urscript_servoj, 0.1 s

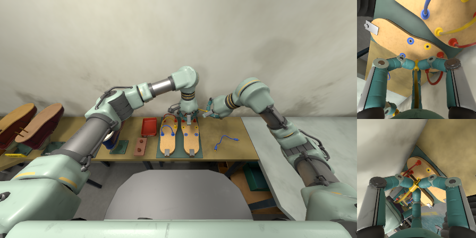R joints 49 38 -36 121 99 -114 -90, 517 -146 152, 41 38 -83, -90 -1 -45, 13, tips 0 -16 132, 12 6 132, -13 8 131. L joints 78 4 -77 77 122 -120 -8, 505 -52 104, -9 -7 -99, 48 87 -10, 8, tips 0 11 131, 11 -6 131, -10 -6 131. Torso joints 370. Base. Head 0 49. Camera 105 -2 582, 66 0 -75, 0 -100 0
servoj([0.8555, 0.6571, -0.6351, 2.1113, 1.7197, -1.9856, -1.5731]) # right
rq_move(232) # right
set_thumb([0.000, -0.016, 0.132]) # right
set_index([0.012, 0.006, 0.132]) # right
set_middle([-0.013, 0.008, 0.131]) # right
servoj([1.3633, 0.0718, -1.3402, 1.3372, 2.1342, -2.0902, -0.1350]) # left
rq_move(241) # left
set_thumb([0.000, 0.011, 0.131]) # left
set_index([0.011, -0.006, 0.131]) # left
set_middle([-0.010, -0.006, 0.131]) # left
set_torso([0.370])
set_base([0.000, 0.000, 0.0000])
set_head([0.0008, 0.8493])

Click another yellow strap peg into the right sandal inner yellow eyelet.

servoj([0.7234, 0.6279, -0.5751, 2.1117, 1.5959, -1.8955, -1.5420]) # right
rq_move(255) # right
set_thumb([0.000, -0.011, 0.129]) # right
set_index([0.011, 0.003, 0.130]) # right
set_middle([-0.011, 0.005, 0.130]) # right
servoj([1.2835, 0.1218, -1.3082, 1.3866, 1.9842, -2.0334, -0.1983]) # left
rq_move(255) # left
set_thumb([0.000, -0.002, 0.120]) # left
set_index([-0.009, 0.006, 0.113]) # left
set_middle([0.009, 0.004, 0.115]) # left
set_base([0.000, 0.000, -0.0001])
